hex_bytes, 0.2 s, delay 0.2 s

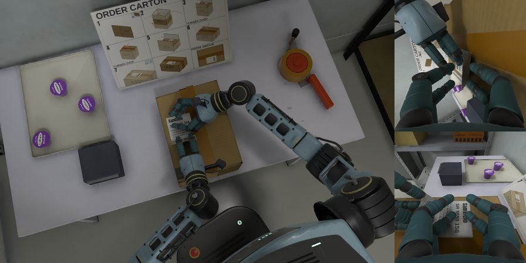R -60 1098 329, -84 49 -22, -25 0 97, 20, tips 18 -18 131, 19 18 131, -19 17 131, -19 -16 130. L -35 1084 254, -22 50 84, 13 86 -48, 25, tips 18 24 131, 19 -17 130, -19 -18 130, -19 20 130. Base. Camera 1250, 0 97 26, 100 0 0

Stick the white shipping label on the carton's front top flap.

800800800800800800D0E80080080080080080080080C7FF8007F18008008008008008008009AA8008008008007F47FF800800800800800800800800800
